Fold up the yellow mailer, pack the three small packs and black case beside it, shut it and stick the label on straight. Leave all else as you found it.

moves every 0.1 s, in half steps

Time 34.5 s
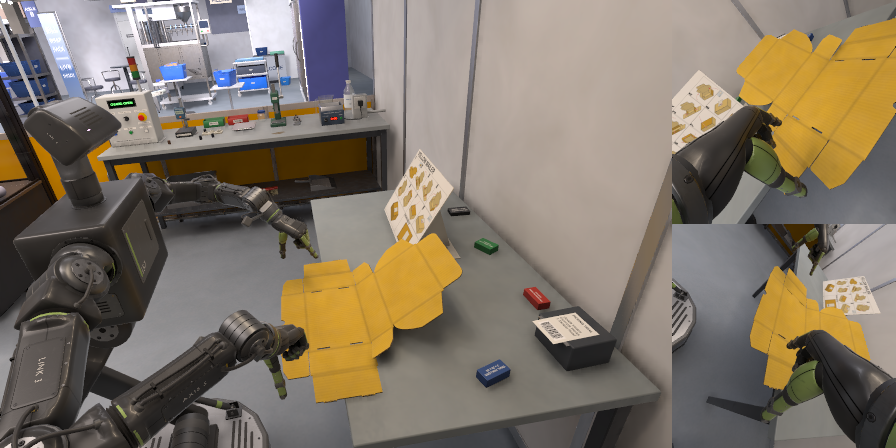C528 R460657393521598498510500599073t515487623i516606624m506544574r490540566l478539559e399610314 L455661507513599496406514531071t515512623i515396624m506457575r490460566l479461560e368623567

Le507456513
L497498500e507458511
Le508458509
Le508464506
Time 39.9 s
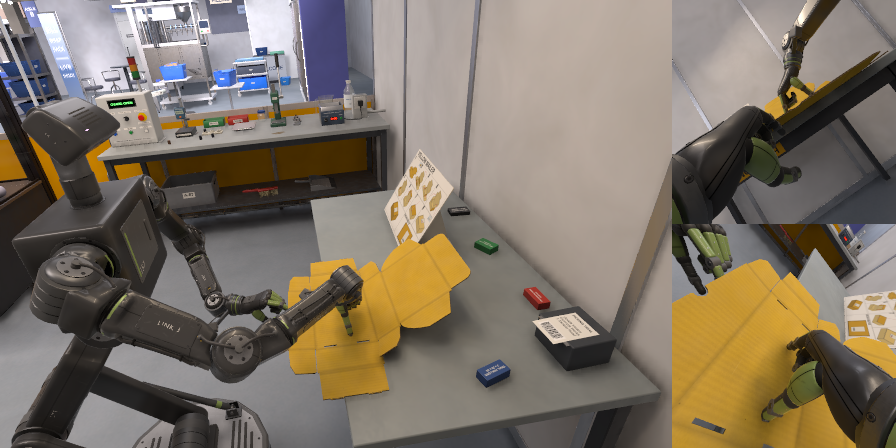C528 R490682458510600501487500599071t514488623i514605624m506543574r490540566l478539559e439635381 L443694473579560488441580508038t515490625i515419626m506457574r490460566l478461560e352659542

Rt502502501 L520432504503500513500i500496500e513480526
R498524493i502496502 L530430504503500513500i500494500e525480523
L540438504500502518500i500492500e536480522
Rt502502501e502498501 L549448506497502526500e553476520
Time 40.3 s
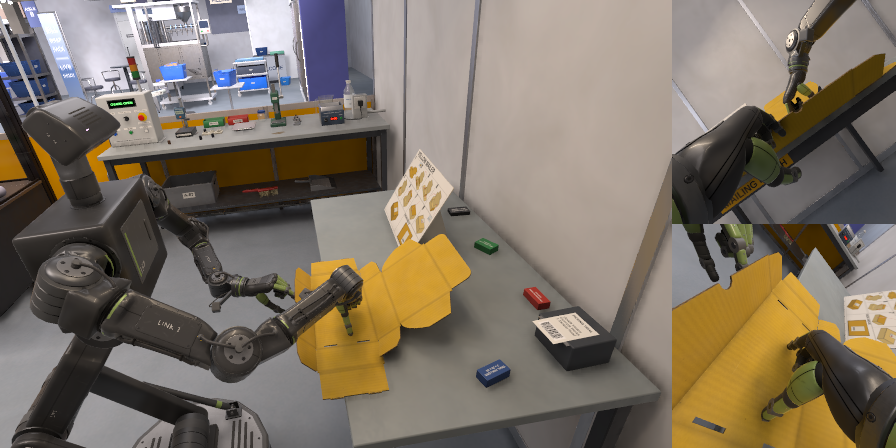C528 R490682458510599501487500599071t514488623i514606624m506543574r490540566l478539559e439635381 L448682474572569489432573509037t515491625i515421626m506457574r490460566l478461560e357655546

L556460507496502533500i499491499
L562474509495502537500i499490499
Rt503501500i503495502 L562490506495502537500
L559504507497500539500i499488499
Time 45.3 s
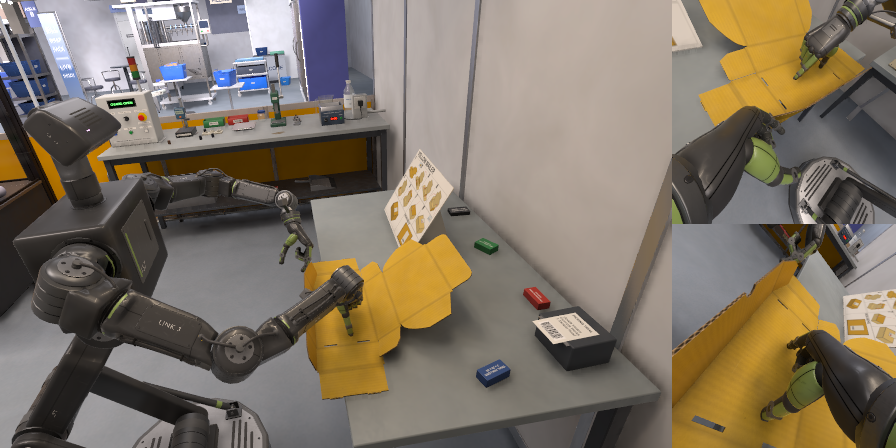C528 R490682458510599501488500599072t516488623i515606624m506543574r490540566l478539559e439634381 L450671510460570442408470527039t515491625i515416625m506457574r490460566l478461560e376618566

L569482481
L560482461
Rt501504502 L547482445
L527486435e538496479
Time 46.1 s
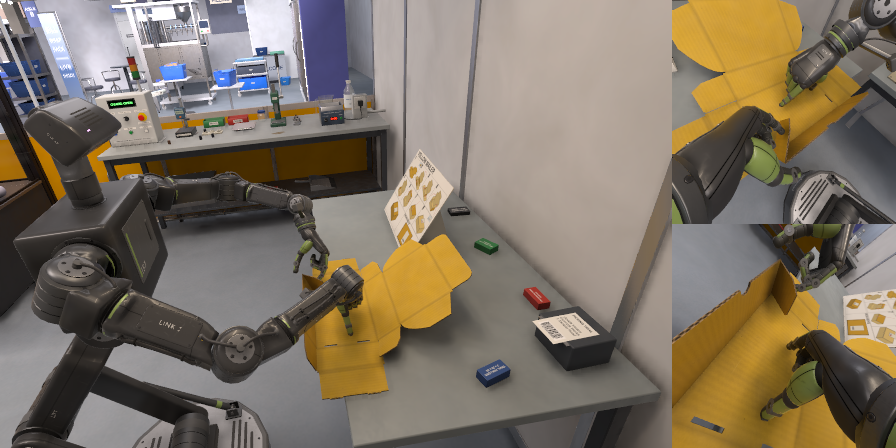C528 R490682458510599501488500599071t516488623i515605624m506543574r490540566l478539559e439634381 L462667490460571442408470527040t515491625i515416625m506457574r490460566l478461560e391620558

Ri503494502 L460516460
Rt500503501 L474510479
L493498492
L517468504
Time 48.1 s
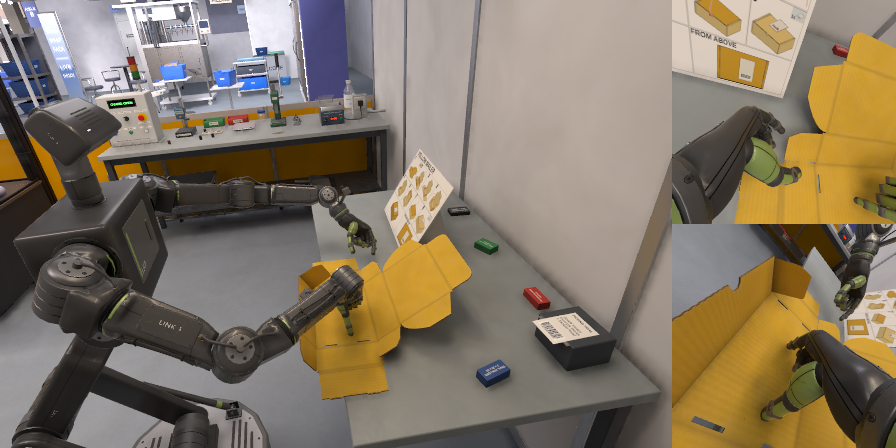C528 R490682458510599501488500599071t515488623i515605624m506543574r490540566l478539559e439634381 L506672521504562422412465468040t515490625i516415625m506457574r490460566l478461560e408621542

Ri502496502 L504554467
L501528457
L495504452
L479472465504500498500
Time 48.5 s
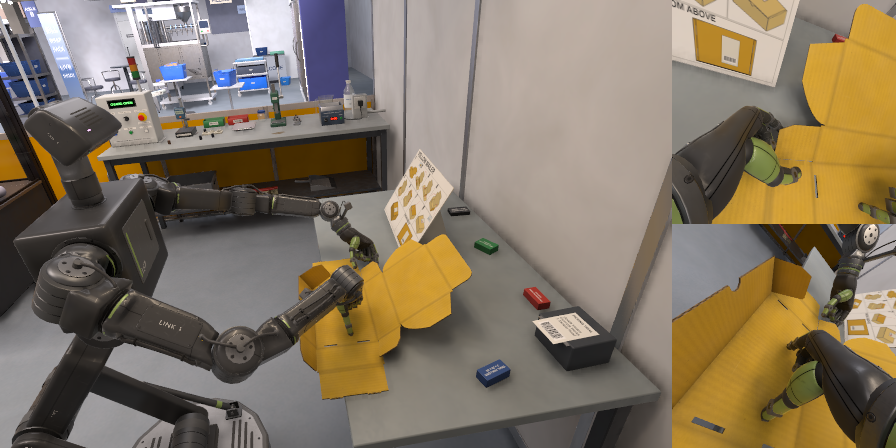C528 R490682458510599501488500599071t515488623i515605624m506543574r490540566l478539559e439634381 L506680514504562422412465467040t515490625i516415625m506457574r490460566l478461560e408625540

L464452481507504498500e461470558
L461450481513510493500i500501500e467462553
Ri503497501 L466458472520516488500i499501500
L475466464524518486500i499502500
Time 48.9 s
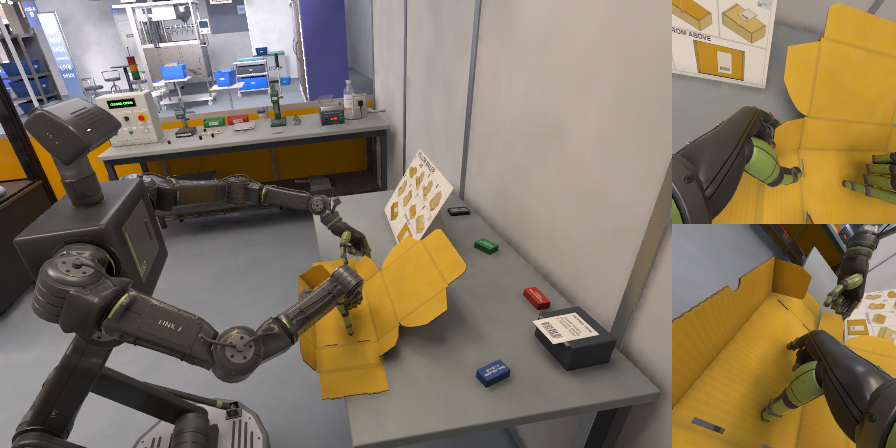C528 R490682458510599501488500599071t515488623i515604624m506543574r490540566l478539559e439634381 L499670508503570429408474470040t515490625i515414625m506457574r490460566l478461560e401619551

L482474459527520486500
Ri503498501 L490482456527520486500
L496486451527518486500
Rt500502501i503499501 L503496443528516484500i501502501
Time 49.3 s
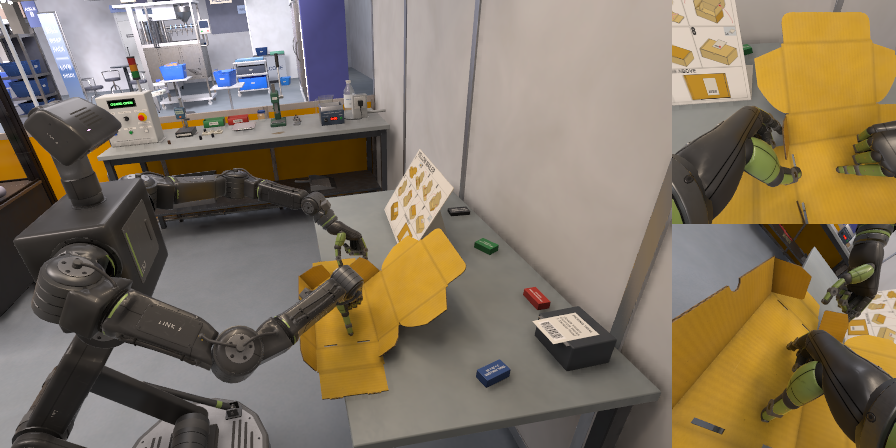C528 R490682459510599501488500599071t515487623i515604624m506543574r490540566l478539559e439634381 L496667500503583444403489479040t515490625i514416625m506457574r490460566l478461560e402614552

L510506436529512483500
L519520438528510481500
L525532443526510480500i501501500
Ri504497501 L527542455525508482500
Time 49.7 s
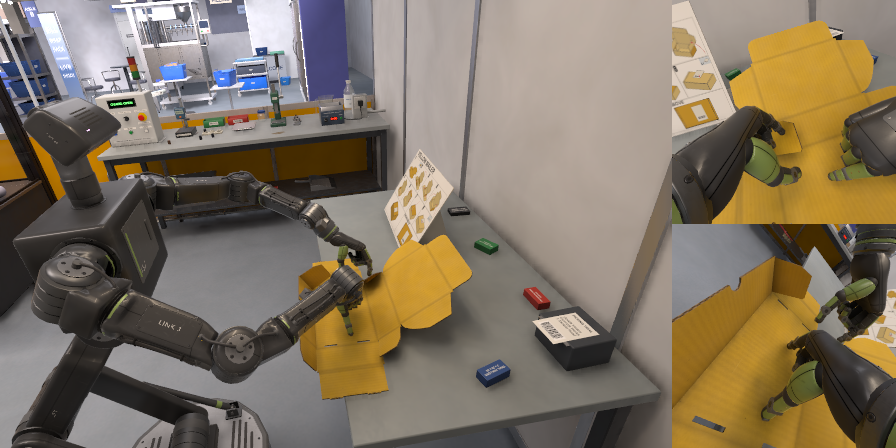C528 R490682458510599501488500599071t515489623i515606624m506543574r490540566l478539559e439634381 L500671488511592462401506487039t515490625i515417626m506457574r490460566l478461560e408616545

L522540469521506486500e523518462
Rt501500500 L513524484
L503504500503500497500
Rt500499500 L490470512i501499500
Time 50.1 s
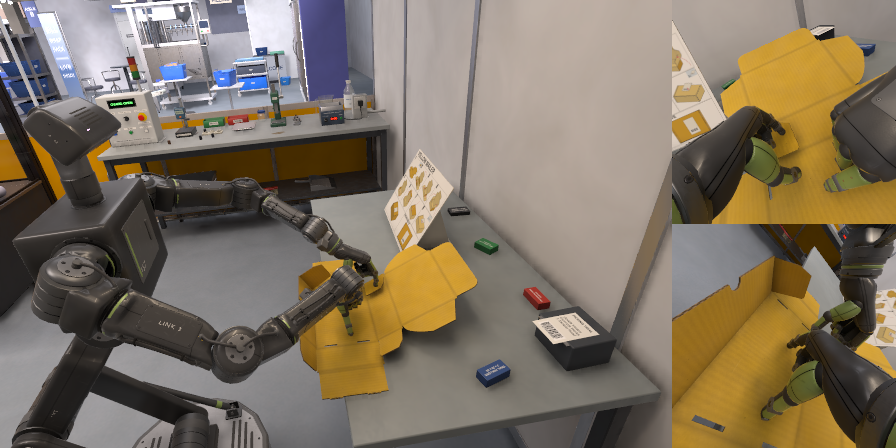C528 R491682458510599501488500599071t515489623i516607623m506543574r490540566l478539559e439634381 L504676484516594470401514491039t515490625i515417626m506457574r490460566l478461560e411618540

L481438523i500498499
Ri503495502 L477420528
L476420527e484454536
Rt500499500 L478416524e484450533
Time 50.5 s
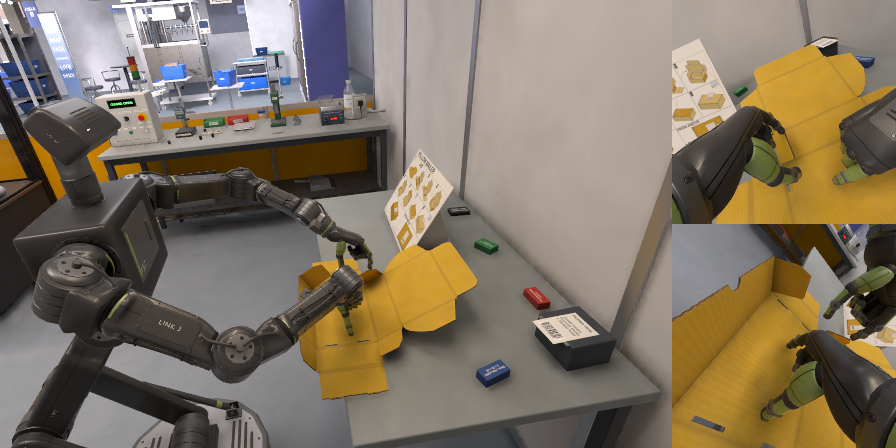C528 R490682458510599501488500599072t515488623i516607623m506543574r490540566l478539559e439634381 L499661489517594470402514490039t515490625i515416625m506457574r490460566l478461560e407611548

L480420522
L489450514
Ri502495503 L496482505
hold
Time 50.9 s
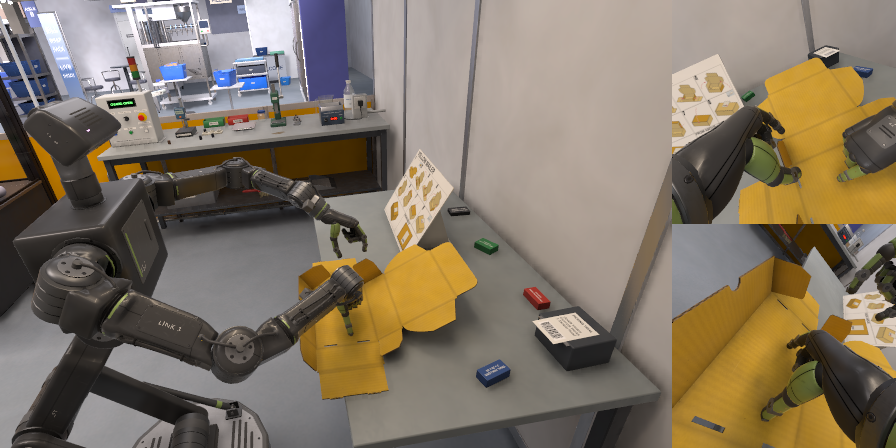C528 R490682458510599501488500599072t515488623i516606623m506543574r490540566l478539559e439634381 L497651492516594470401514490040t515490625i515415625m506457574r490460566l478461560e405605551

Ri502494502
hold
hold
Ri503497501 Li500500501
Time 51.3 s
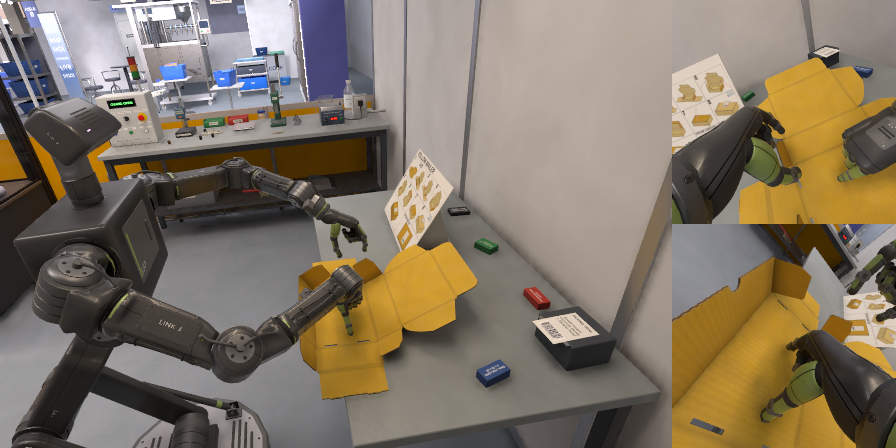C528 R490682459510599501488500599072t515487623i515604624m506543574r490540566l478539559e439634381 L497651492516594470401514490040t515490625i515415625m506457574r490460566l478461560e405605551

Lt500503500i500497501m500500504r500500501
Lt500509500i502491501m499497520r500502512l501501504
Ri503498501 Lt500516500i504487500m498476542r498492537l501500525
Lt500518498i505483498m498445545r496454554l497477546
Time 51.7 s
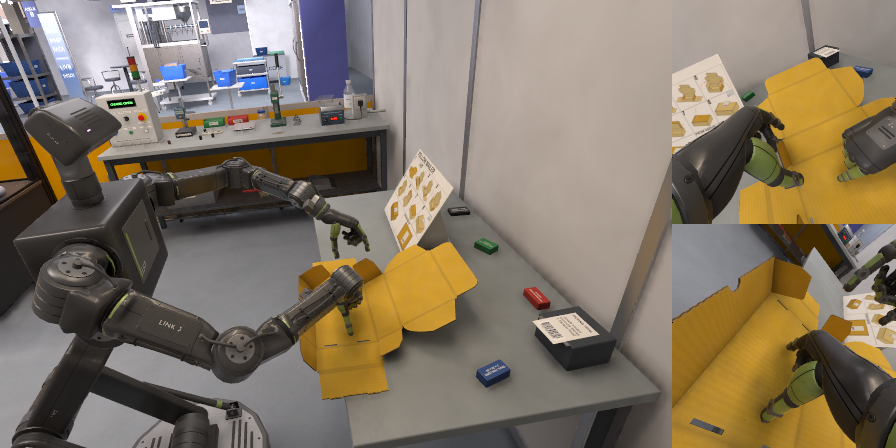C528 R490682459510599501488500599072t515487623i515604624m506543574r490540566l478539559e439634381 L497651492516594470401514490062t515502625i518404626m505447606r490460591l480464575e405605551

Ri503499501 Lt500513498m499447530r496436542l492442540
Rt500501500 Li502493499m500461510r498443518l492437518
Rt500501500 Lm500482500r501472500l496460499
Rt500501500 Lt500501500i501499500r501489498l500483493
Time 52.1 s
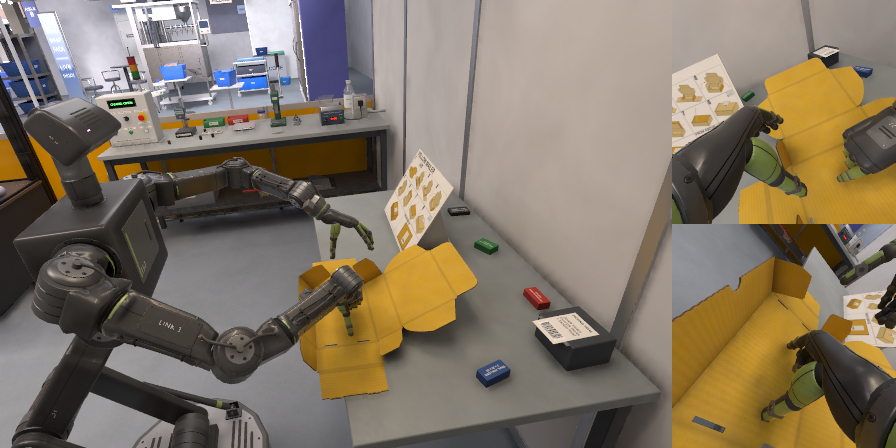C528 R490682458510599501488500599072t515488623i515606624m506543574r490540566l478539559e439634381 L497651492516594470401514490096t515512623i521394624m504398626r487397622l472402606e405605551

Rt503501500 Ll500493497
Ll500496498
Rt502501501 Ll500499500e498528496
Ll500499500e496552492
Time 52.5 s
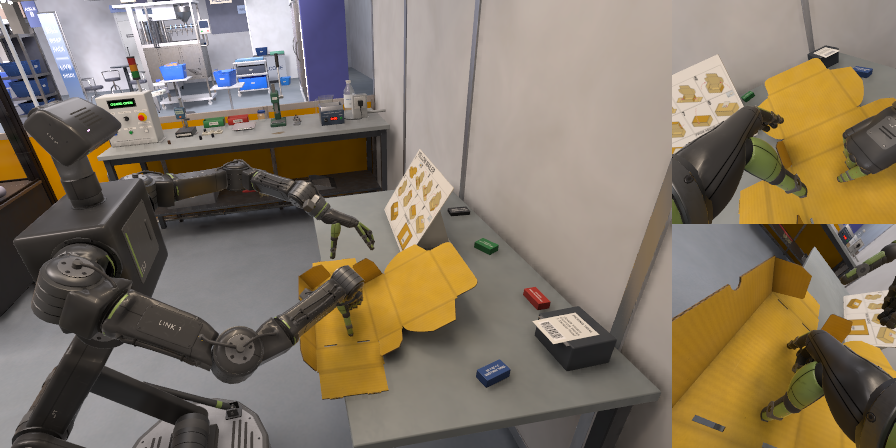C528 R490682458510599501488500599072t515488623i515606623m506543574r490540566l478539559e439634381 L497650492516594470401514490096t515512623i521394624m504394625r487393621l472396602e404607551

Rt501501501 Le494562488
L500498500e495562483
Ri503496502 Le498560477
Le497558475
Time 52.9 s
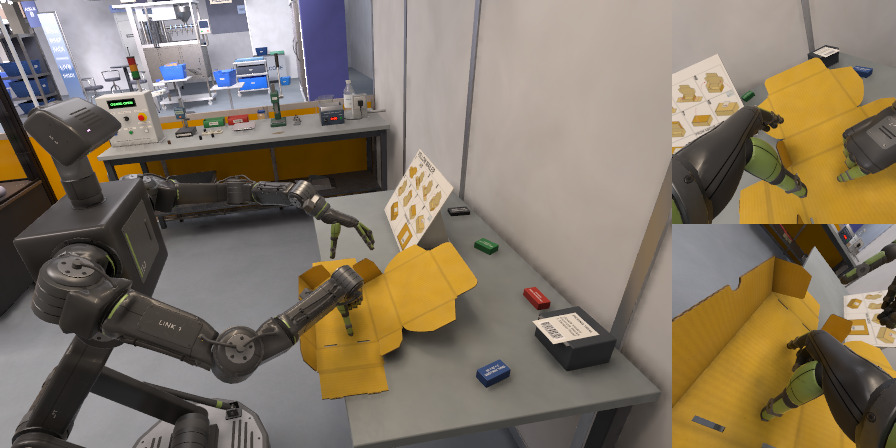C528 R490682458510599501488500599072t515488623i515606623m506543574r490540566l478539559e439634381 L497650492516594470401513490096t515512623i521394624m504394625r487393621l472396603e403620548

Le497560469
Le496562463
L500498500501500498500e498560458
Rt500500499i503495502 Le499556453
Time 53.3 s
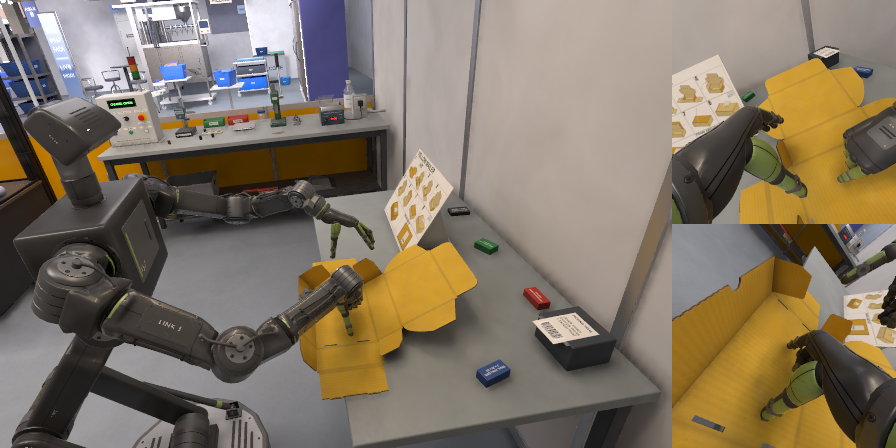C528 R490682458510599501488500599072t515488623i515606623m506543574r490540566l478539559e439634381 L497650492516594470401514490096t515512623i521394624m504394625r487393621l472396603e402633540

Le500554449
Le501550444
Rt502500500 L500500500e502546440
Rt501500500i503494502 Le503540436
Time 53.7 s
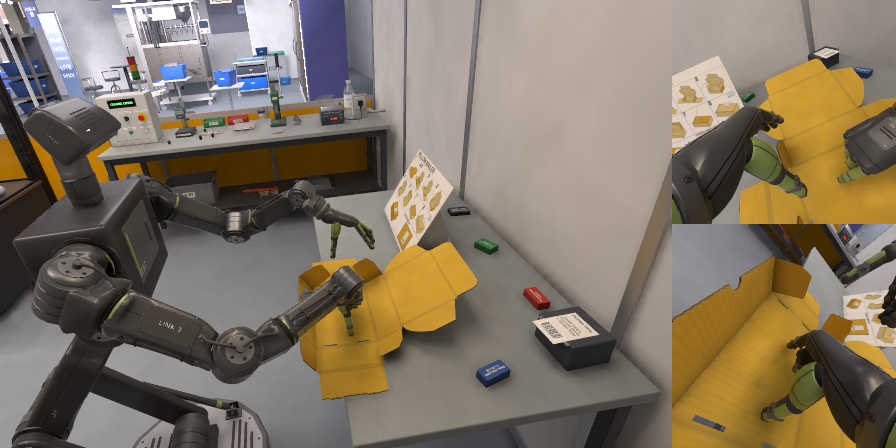C528 R490682458510599501488500599073t515488622i515607623m506543574r490540566l478539559e439634381 L497650492516594470401514491096t515512623i521394624m504394625r487393621l472396603e402644529

L500500503e504536431
Rt503500500 Le505532427
Rt503501500 Le506522435
Ri502493503
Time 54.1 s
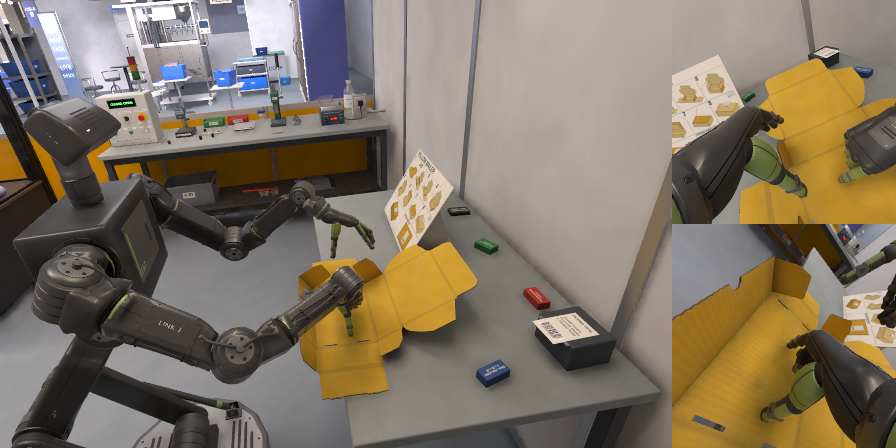C528 R491682458510599502488499599073t516488622i515607623m506543574r490540566l478539559e439634381 L497650492516594470401514491096t515512623i521394624m504394625r487393621l472396603e403651514

Rt503502501
Rt501503501i502492503
Rt503503501
Rt501504501
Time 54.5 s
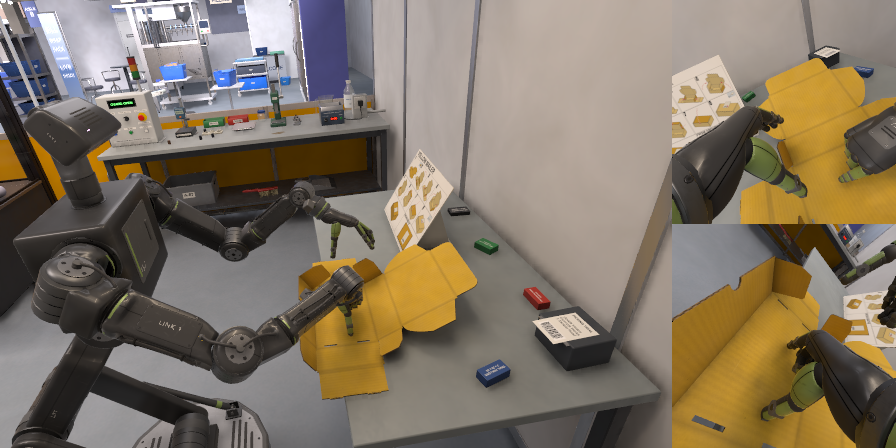C528 R490682458510599501488500599072t516488622i515606623m506543574r490540566l478539559e439634381 L497651492516594470401514491096t515512623i521394624m504394625r487393621l472396603e403651513

Rt503503501 L487504507501506496500t500489501i500512501m500512500r500513500l500510505
Rt501504501i503492503 L464512522502520488500m500513500e457518550
Rt503503501 L447520534500530484500t500486501i500513500m500512500r500512500l500510505e437524568
Rt501503500 L440522539501532483500t500488500i500511500m500512500r500512500l501509503
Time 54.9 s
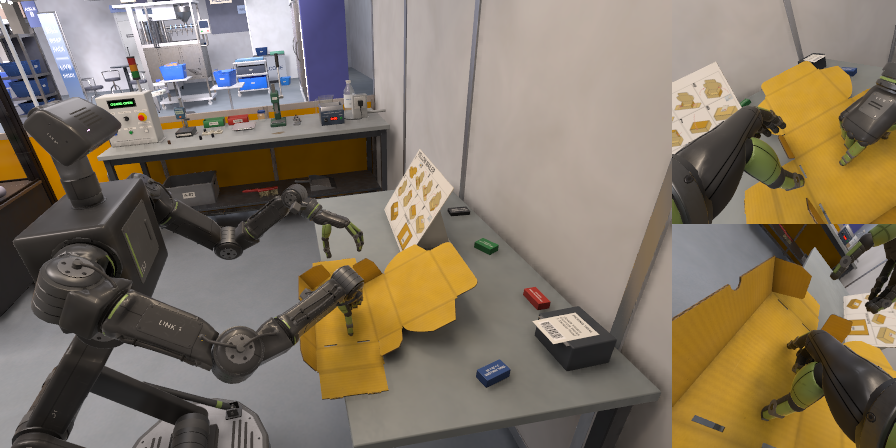C528 R490682458510599501488500599071t516489622i515606623m506543574r490540566l478539559e439634381 L491653496519593469402521503080t515501624i521407625m504406625r487406621l472406608e395654522

Rt503503501 L441522537501532483500t500494500i500503500m500502500r500507500l501504501
Rt500503501i503492503 L444520534501534483500t500483500i499509501m500506500r500507500l500505501
Rt501503501 L444522534501534483500t500496500i500502500m500501500l500502500
Rt503502501 L443522536501532483500t501483499i500510500m500506500
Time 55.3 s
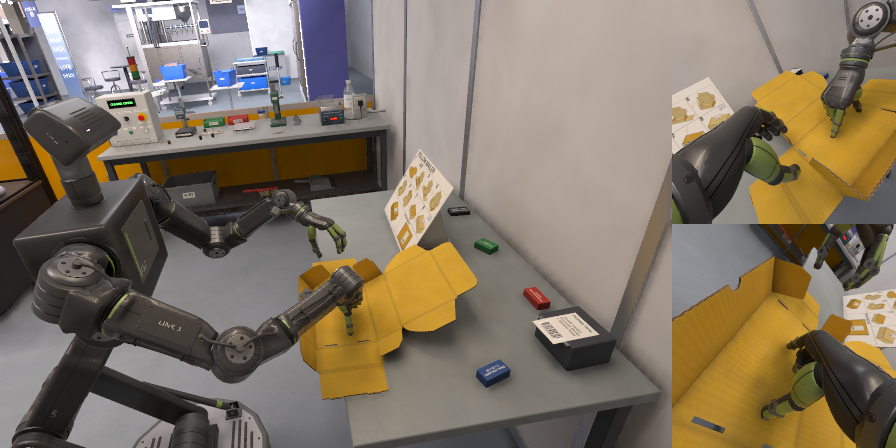C528 R490682458510599502488500599070t516489622i515606624m506543574r490540566l478539559e439634381 L477658504523591464411535530058t515487625i521416626m504413625r487415621l473413609e381658531

L443522536501532483500t500504500i500500499m500503500
Rt501503501 L444522534501532483500i500499500
L445522536501534483500
Rt503503500 L445522536501534483500
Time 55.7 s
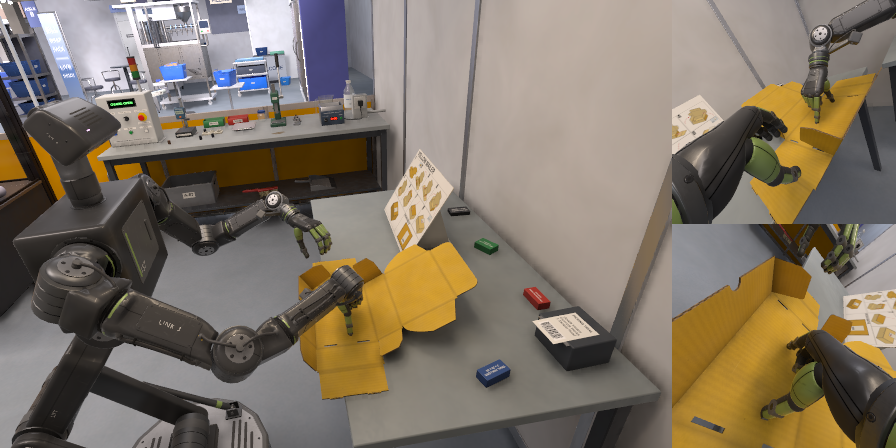C528 R490682458510599501488500599070t516489623i515605624m506543574r490540566l478539559e439634381 L465663512526587459426545550059t515490625i521416626m504416625r487415621l473413609e369659538

Rt502503501 L443530536500530482500e458506504
Rt503503501 L437544539499526479500e451514494
Rt500503501 L440562536497516475500
Rt501503500 L449578531491500472500
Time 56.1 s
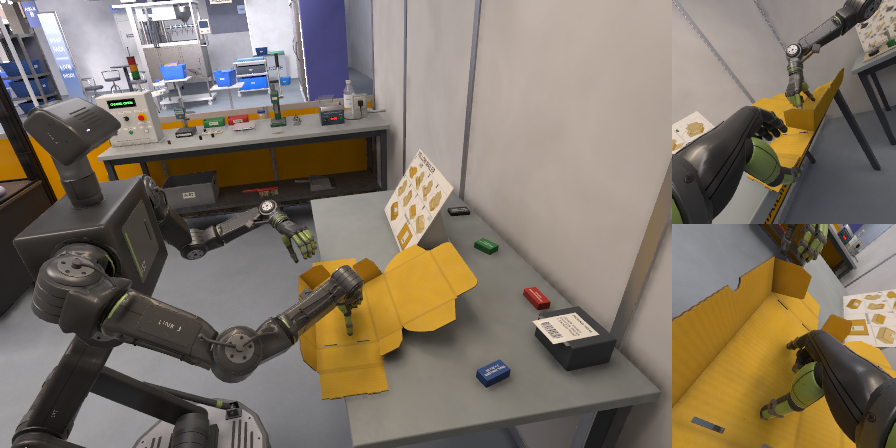C528 R490682458510599501488500599070t517489623i515605624m506543574r490540566l478539559e439634381 L452673520534581453444558559060t515490625i521416626m504416625r487415621l473413609e358662537

Rt502502500 L463586524489486473500
Rt501502501 L472588519487478474500
Rt502502501 L483582512491474480500
L492576507494470485500
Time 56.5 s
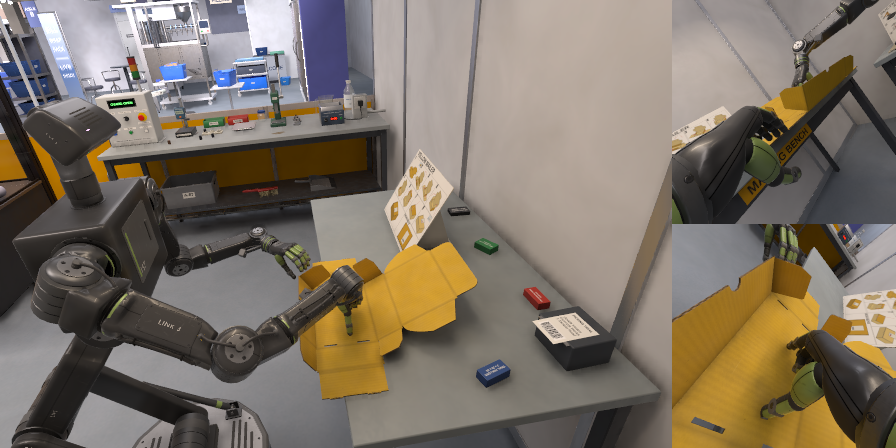C528 R490682458510599502488500599070t517490623i515605624m506543574r490540566l478539559e439634381 L448689523554570453447571546060t515490625i521416626m504416625r487415621l473413609e347669523

Rt502502500 L507564503500468490500
Rt498502500 L523552500505466494500e493516448
Rt501502500 L536534501505474497500e507508469
L544512503504486498500e526502493
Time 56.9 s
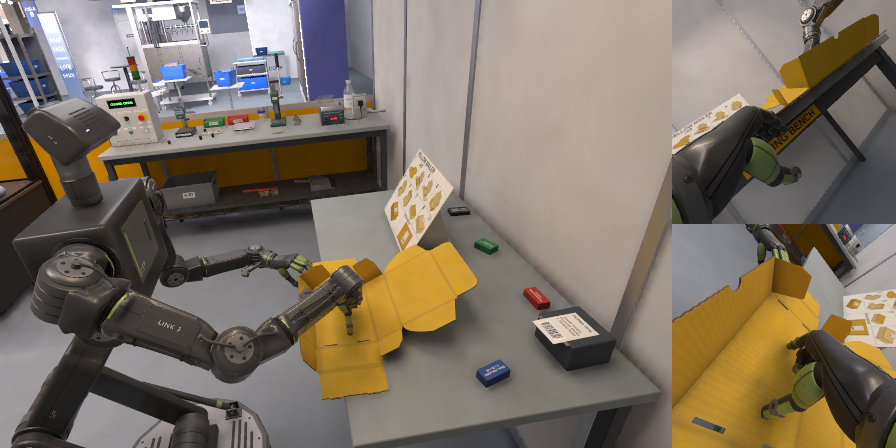C528 R490682458510599502488500599070t516490622i515605624m506543574r490540566l478539559e439634381 L452700524567567467442574534060t515490625i521416626m504416625r487415621l473413609e346672513

Rt501502501 L542488503
Rt498502501 L522470502500500500500
Rt502502501 L507454501
Ri504493502 L506448502
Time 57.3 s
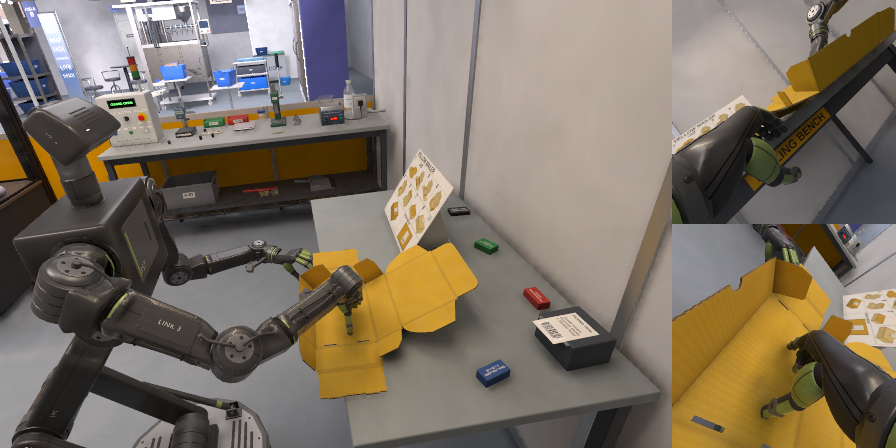C528 R490682458510599501488500599069t517490622i514605624m506543574r490540566l478539559e439634381 L457694525568566469443575534059t515490625i521416626m505417625r487415621l473413609e349672514

Rt501502500 L508444506m499499500
Rt497502500 L510440510m499498500
Rt501502500 L509450508
Rt501502501i505495502 L506474502
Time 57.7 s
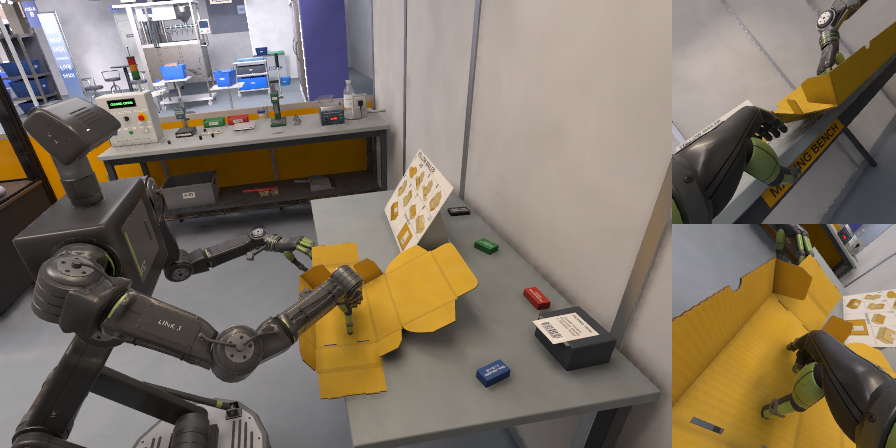C528 R490682459510599501488500599068t516490622i514604624m506543574r490540566l478539559e439634381 L459683527568567469442574533060t515490625i521416626m504416625r487415621l473413609e349671518

Rt501502501
Rt498502501i505496502
Rt502502501 Lm500499500
Ri505496501
Rt500501500
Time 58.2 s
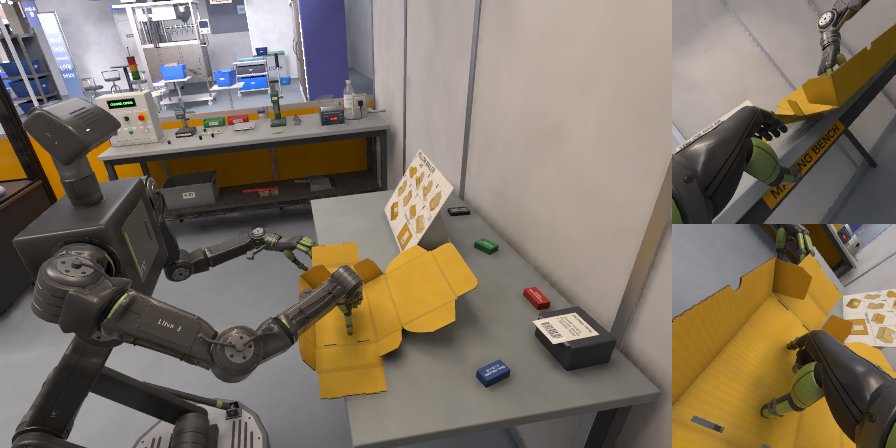C528 R490682458510599501488500599069t517491623i515605624m506543574r490540566l478539559e439634381 L459683527568567469442575533060t515490625i521416626m503415625r487415621l473413609e349671518

Rt502501500 Lm501499500
Rt500501500i504496501
Rt502501500
Rt500502501i504497501
Rt502502501
Rt501502501i504498501 Lm501500500
Rt500502500i504499500 L500496497
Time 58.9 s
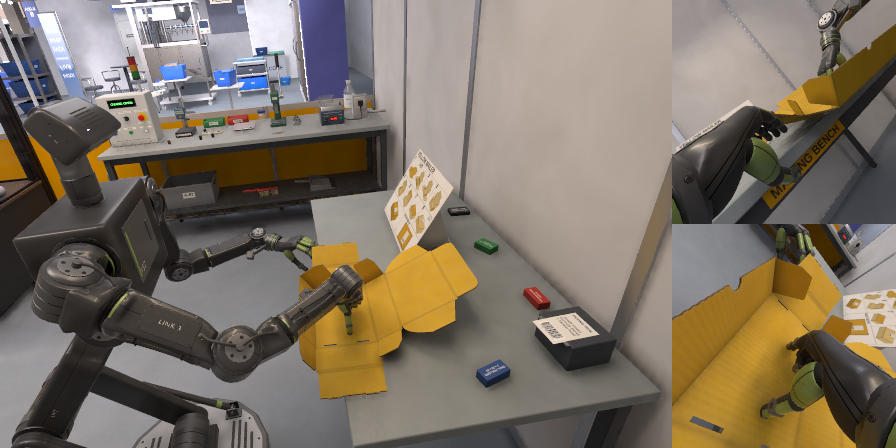C528 R490682459510599501488500599069t517490623i515604624m506543574r490540566l478539559e439634381 L459683527568567469442575533060t515490625i521416626m504415625r487415621l473413609e349671518

Rt502501500 L506472489499508504500
Rt501501500i505500500 L515446479498516512500
Ri505500500 L521432474497518516500
Rt500501501i505501500 L521432471495520516500
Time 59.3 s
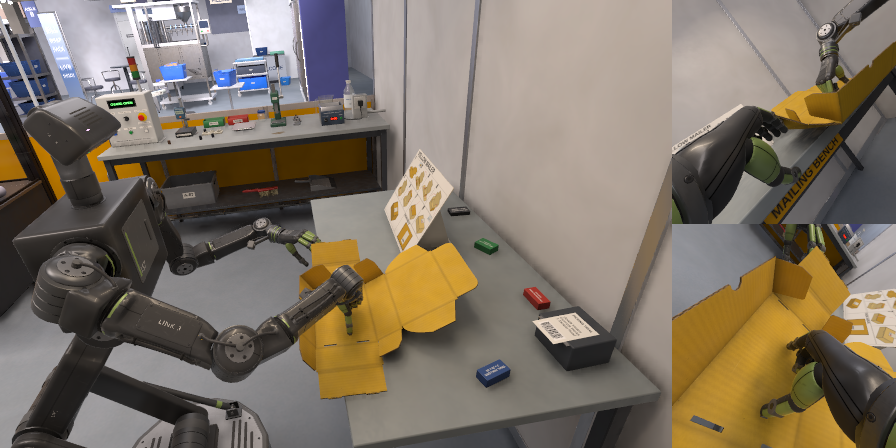C528 R491682459510599501488500599069t517491622i515605624m506543574r490540566l478539559e439634381 L462675523560571462440571537060t515490625i521416626m505415625r487415621l473413609e352668525

Rt502501500i504501499 L522434464496522520500m499501500
Rt501501500i504502499 L522442454498522524500
Rt502501500 L523450449501522527500
Ri504502499 L523456449503524528500i500498499
